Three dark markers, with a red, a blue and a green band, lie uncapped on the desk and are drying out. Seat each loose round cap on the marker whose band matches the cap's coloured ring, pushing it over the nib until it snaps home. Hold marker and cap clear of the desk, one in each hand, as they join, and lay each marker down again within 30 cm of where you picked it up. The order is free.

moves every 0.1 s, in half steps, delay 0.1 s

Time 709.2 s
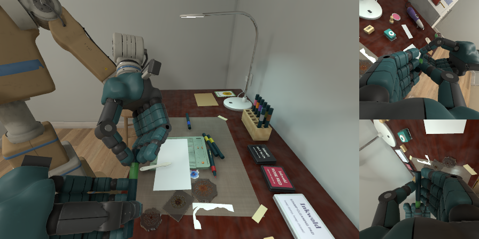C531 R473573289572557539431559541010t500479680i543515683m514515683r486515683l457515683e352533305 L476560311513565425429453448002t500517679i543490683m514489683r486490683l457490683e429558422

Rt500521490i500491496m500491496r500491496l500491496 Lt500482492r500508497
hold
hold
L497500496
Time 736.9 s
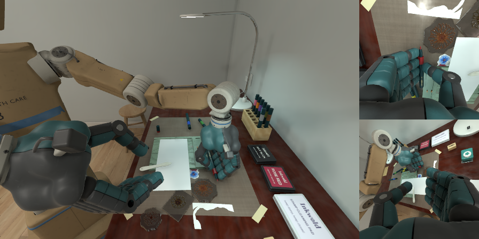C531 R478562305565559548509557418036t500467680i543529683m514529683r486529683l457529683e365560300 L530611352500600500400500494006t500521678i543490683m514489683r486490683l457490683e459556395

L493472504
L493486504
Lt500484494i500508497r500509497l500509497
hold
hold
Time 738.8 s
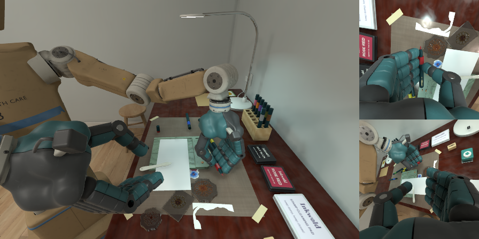C531 R478562305565559548509557418036t500467680i543529683m514529683r486529683l457529683e365560300 L530599345505599483402501480005t500521678i543490683m514490683r486490683l457490683e460557401

L467408437448462506500
L460410432447464510500
L448420435448466514500
L435432439449468520500
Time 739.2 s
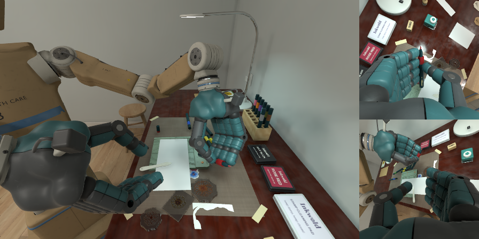C531 R477562305565559548509557418036t500467680i543529683m514529683r486529683l457529683e365560300 L524579331512586451411487455005t500521678i543490683m514490683r486490683l457490683e461561412

L420446446452474524500
L407456453454480525500
L405466464462486524500
L413474472473492520500
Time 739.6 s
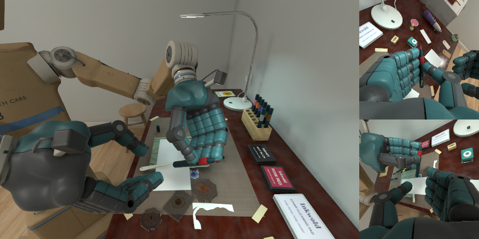C531 R477562305565559549509557419036t500467680i543529683m514529683r486529683l457529683e365560300 L508567318513567427427457447005t500521678i543490683m514490683r486490683l457490683e459569422

L437480480484498513500
L460484485491500508500
L478488492
L489492496498502500500
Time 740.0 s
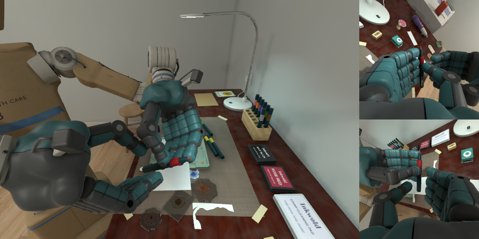C531 R477562305565559548509557418036t500467680i543529683m514529683r486529683l457529683e365560300 L494563313510558419434443451005t500521678i543490683m514490683r486490683l457490683e457574425

hold
hold
hold
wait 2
L498496500
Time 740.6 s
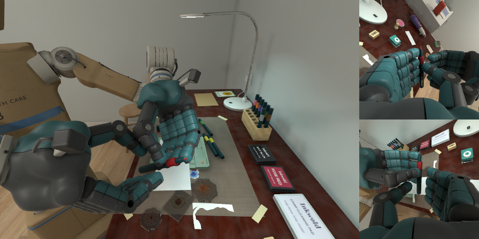C531 R477562305565559548509557418036t500467680i543529683m514529683r486529683l457529683e365560300 L493562313509557419434442452005t500521678i543490683m514490683r486490683l457490683e457574425

hold
L498496500
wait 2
L491490498
L487484496
L480478492
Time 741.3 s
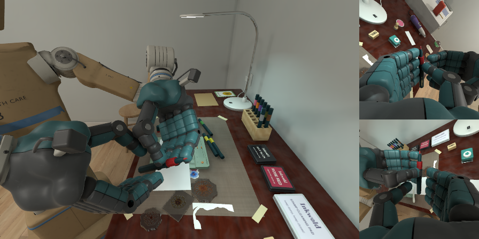C531 R478562305565559548509557418036t500467680i543529683m514529683r486529683l457529683e365560300 L493562312509557418434442452005t500521678i543490683m514490683r486490683l457490683e457574425

L477476488
L477478488
L482482491
L489486494
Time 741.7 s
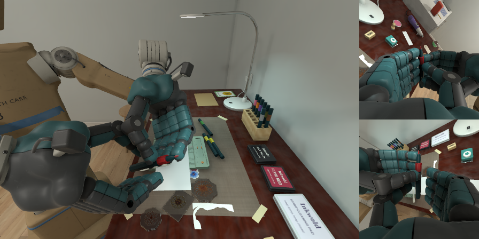C531 R477562305565559548509557418036t500467680i543529683m514529683r486529683l457529683e365560300 L489558310509557419434442452005t500521678i543490683m514490683r486490683l457490683e457574421

L491492498
L494496499
L496496501
hold
hold
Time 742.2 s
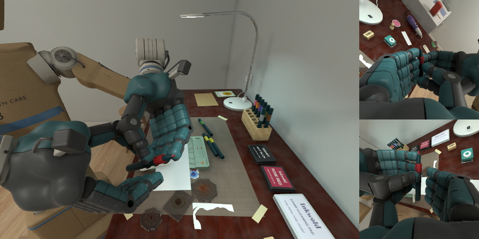C531 R478562305565559548509557418036t500467680i543529683m514529683r486529683l457529683e365560300 L488557309509557419434442452005t500521678i543490683m514490683r486490683l457490683e457574420

Rt500504500i500495500m500495500r500495500l500495500
hold
hold
Rt500504500i500496500m500496500r500496500l500496500
Rt500504500i500496500m500496500r500496500l500496500
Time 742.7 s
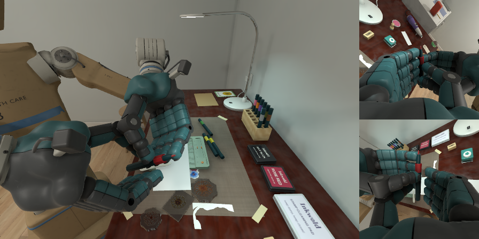C531 R477562305565559548509557418029t500470680i543525683m514525683r486525683l457525683e365560300 L488557309509557419434442452005t500521678i543490683m514490683r486490683l457490683e457573420

Ri500496500m500496500r500496500l500496500
Rt500504500i500496500m500496500r500496500l500496500
Ri500496500m500496500r500496500l500496500
Rt500504500i500496500m500496500r500496500l500496500
